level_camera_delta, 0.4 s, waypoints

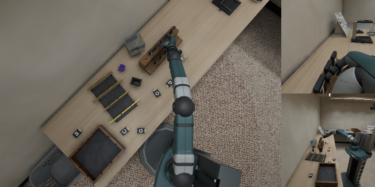R 163 1071 588, -51 71 48, 68 0 73, 31, tips 14 15 124, 15 77 126, 7 45 65. Base. Camera 1221, 0 98 19, 100 0 0

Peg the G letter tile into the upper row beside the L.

R523486445501504501508t501495500i500507499m500500506 B500500500
